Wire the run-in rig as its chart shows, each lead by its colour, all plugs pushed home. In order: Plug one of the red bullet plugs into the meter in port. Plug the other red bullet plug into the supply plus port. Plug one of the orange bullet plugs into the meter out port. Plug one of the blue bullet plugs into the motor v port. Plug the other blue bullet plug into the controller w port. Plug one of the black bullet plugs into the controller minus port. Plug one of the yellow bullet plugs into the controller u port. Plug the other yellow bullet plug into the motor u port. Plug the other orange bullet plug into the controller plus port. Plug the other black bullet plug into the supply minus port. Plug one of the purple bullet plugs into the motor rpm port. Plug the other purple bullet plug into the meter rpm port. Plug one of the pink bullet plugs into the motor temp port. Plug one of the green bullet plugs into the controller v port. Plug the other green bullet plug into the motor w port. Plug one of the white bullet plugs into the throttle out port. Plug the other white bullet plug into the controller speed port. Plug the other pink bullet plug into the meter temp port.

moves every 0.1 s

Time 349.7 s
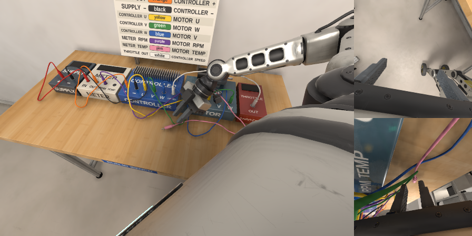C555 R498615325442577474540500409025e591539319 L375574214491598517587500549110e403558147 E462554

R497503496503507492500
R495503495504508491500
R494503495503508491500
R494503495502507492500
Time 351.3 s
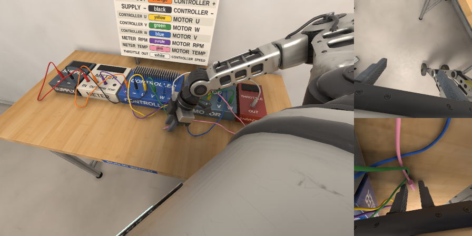C555 R491623321457590490523500403025e580544326 L375574214491598517587500549110e403558147 E462554

R500500500500501500475
hold
hold
hold
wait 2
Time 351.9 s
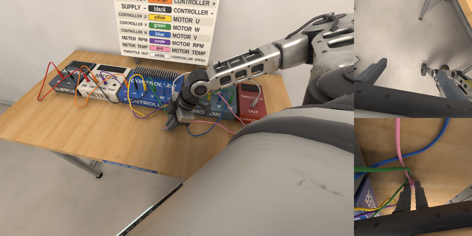C555 R491623321457590490522500402010e580544326 L375574214491598517587500549110e403558147 E462554

R500490500500499499500e499492502
R499480500501497497500e500491502
R496469502502495495500e496490504
R493465504502492493500
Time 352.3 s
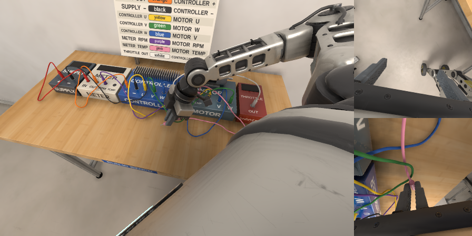C555 R490613321462592490527500404010e580541327 L375574214491598517587500549110e403558147 E462554

R487470508503489490500
R483481510504487488500
R480487511504487488500
R479489512505487489500
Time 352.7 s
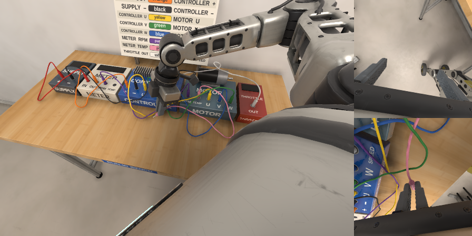C555 R482604325480597489544499410010e567538334 L375574214491598517587500549110e403558147 E462554

R479489513506487489500
R479489513507486489500
R478489513508486490500
R478490514508487490500
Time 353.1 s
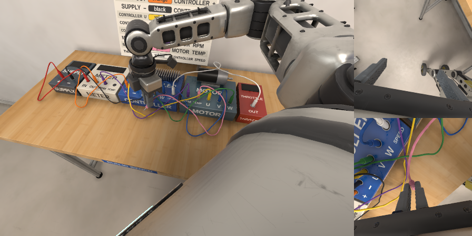C555 R473600331497600497562500421010e548536338 L375574214491598517587500549110e403558147 E462554

R478490514509487490500
R478490514509487491500e460487500
R477491515509487492500
R477491515510486492500
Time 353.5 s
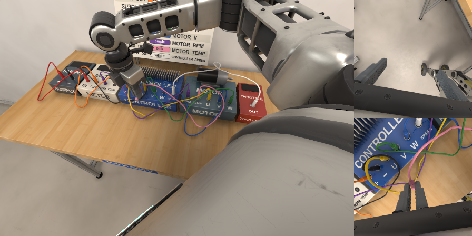C555 R464596337510599510576499435010e531531338 L375574214491598517587500549110e403558147 E462554

R476491515511486492500
R475491515511487493500
R475492516511487493500
R475492516511486494500
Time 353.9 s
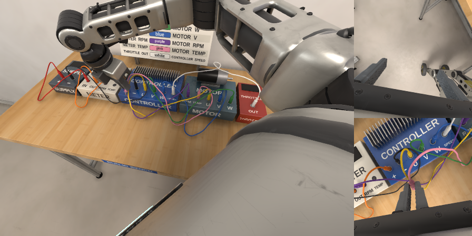C555 R453592344517594529587499451010e516528334 L375574214491598517587500549110e403558147 E462554

R474493516511486495500
R473493516512487495500
R473493516512487496500e474493486
R473492516512486497500
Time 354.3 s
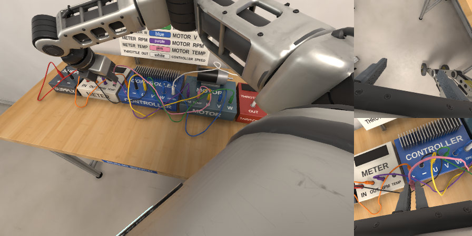C555 R442589351516587548595499469010e504526329 L375574214491598517587500549110e403558147 E462554

R473491516513486497500
R473492516513486497500
R478492520513486498500
R486494524512487499500
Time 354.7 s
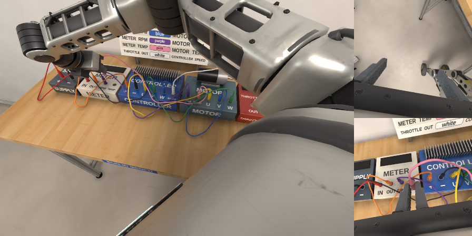C555 R432585359508575565599499489010e497526324 L375574214491598517587500549110e403558147 E462554

R495504526511488500500
R500517524510489500500
R501530514508492500500e503514503
R500536505505495501500e497516499
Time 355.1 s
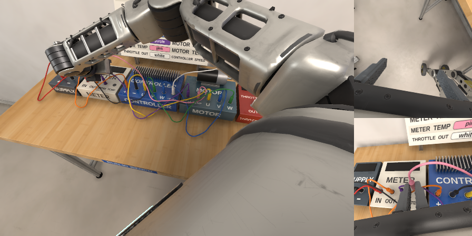C555 R431594367498566575600499503010e499530325 L375575214491598517587500549110e403558147 E462554

R499533500503497501500e495518497
R500524500
R500512500500499500500
hold
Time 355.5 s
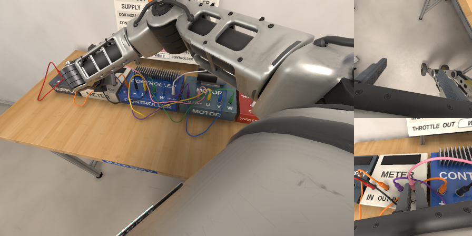C555 R431603367496564576600500506010e498535324 L375574214491598517587500549110e403558147 E462554

hold
hold
hold
R499500492
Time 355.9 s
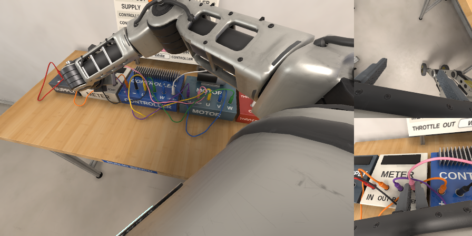C555 R431603367496565576600500506010e498535325 L375574214491598517587500549110e403558147 E462554

R497500485
R496500482
R497499485
R498500491
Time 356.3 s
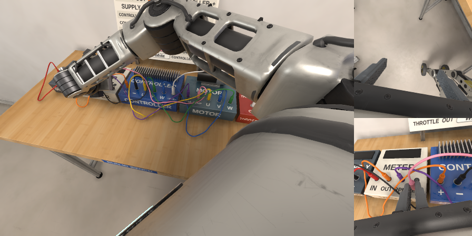C555 R429602360496565576600500506010e496535324 L375574214491598517587500549110e403558147 E462554

R499500498
R502501507
R504500515
R505500519
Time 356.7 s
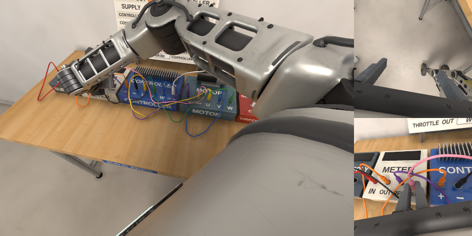C555 R430603363496565576600500505010e497535324 L375574214491598517587500549110e403558147 E462554

R505501517
R503501510
hold
hold
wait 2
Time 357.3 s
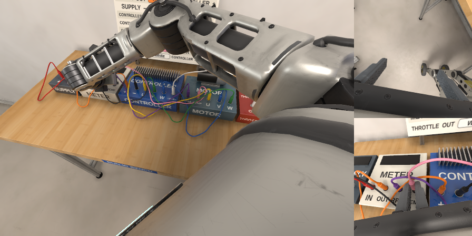C555 R431603368496565576600500506010e498536325 L375574214491598517587500549110e403558147 E462554

R500500500502500500500
R500501499505500500500
R500503498506500500500e495501496
R500504499
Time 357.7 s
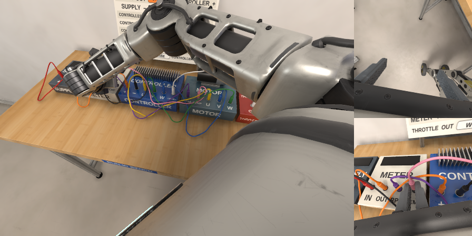C555 R431604367496560580600499506010e497536324 L375574214491598517587500549110e403558147 E462554

R500504500
R500506500
R500506500
R500507500
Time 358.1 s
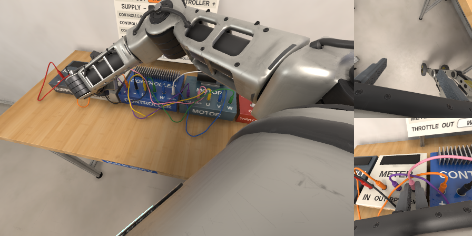C555 R431605367496559580600500505010e497538324 L375574214491598517587500549110e403558147 E462554

R500507500
R500508500
R500509500
R500510500
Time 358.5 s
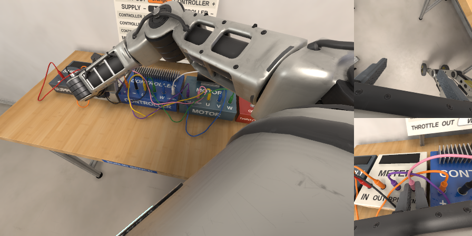C555 R431607368496559581600500505010e496539323 L375574214491598518587500549110e403558148 E462554

R500512500
R500512500
R500512499
R501515499
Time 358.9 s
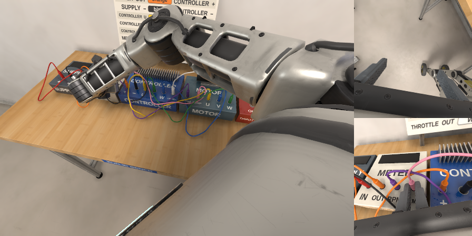C555 R431608368496557582600500505010e495540323 L375574214491598518587500549110e403558148 E462554

R501517499
R500502501498500500500
hold
hold
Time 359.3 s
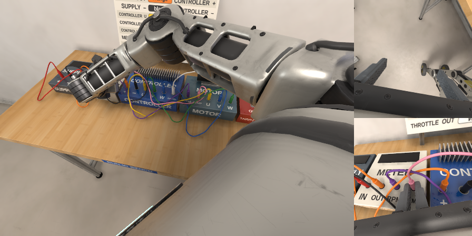C555 R431608367496558581600500505010e496540323 L375574214491598517587500548110e403558147 E462554

R500500500
hold
hold
R500500500498499500514
hold
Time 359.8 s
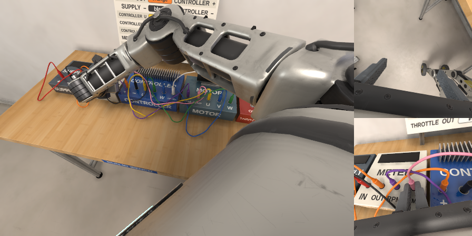C555 R431608367496559581600500505010e496540323 L375574214491598517587500549110e403558147 E462554

R500500499
hold
R500498498
R501493494
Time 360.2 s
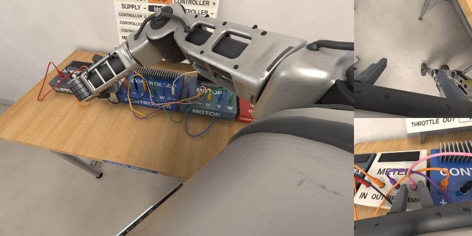C555 R431608367495560580600500506024e497540323 L375574214491598517587500549110e403558147 E462554

R501485487
R500477479499500500500
R499472473496498499500
R496468469493496499500e504474503
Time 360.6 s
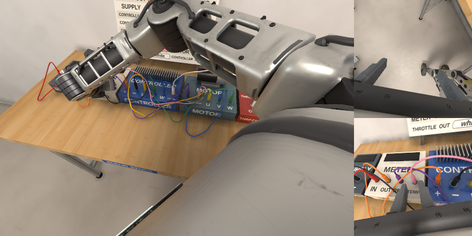C555 R431599359494562579600500507024e498533325 L375574214491598517587500549110e403558147 E462554

R493467467490494499500e504471502
R491466465487493498500
R491466464486493498500
R491466464487492498500
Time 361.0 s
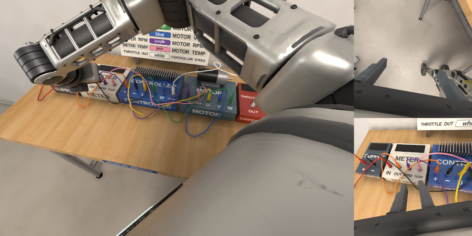C555 R428584344489574566599500517024e500522326 L375574214491598517587500549110e403558147 E462554

R491467465487492497500
R492469467488493497500
R492472471489494497500
R495479479492495498500
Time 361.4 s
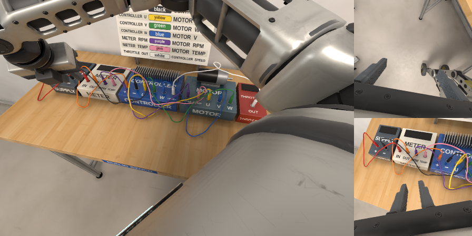C555 R424571330486585551596500527024e500516325 L375575214491598517587500549110e403558147 E462554

R497487486495497498500
R499495494
R499498499499500500500e499495498
Re500496499
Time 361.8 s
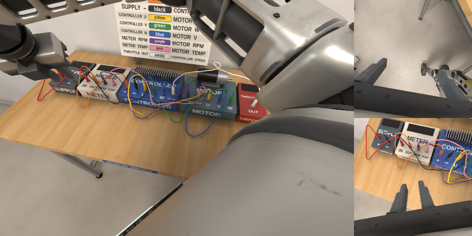C555 R424568326486588546595500530024e500514323 L375575214491598517587500549110e403558147 E462554

R500500500
hold
hold
hold
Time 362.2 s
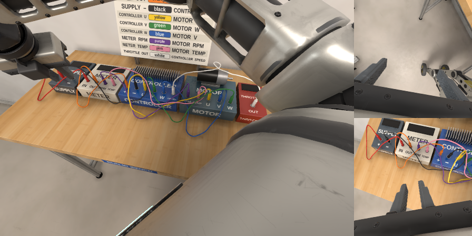C555 R424567326485588546595500530024e500514323 L375574214491598517587500549110e403558147 E462554

hold
hold
hold
hold
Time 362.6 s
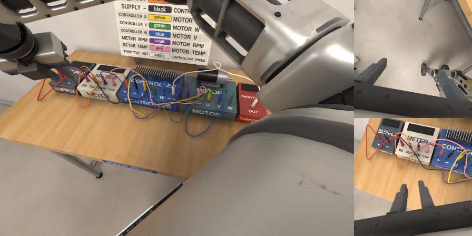C555 R424567326485588546595500530024e500514323 L375574214491598517587500549110e403558147 E462554

done
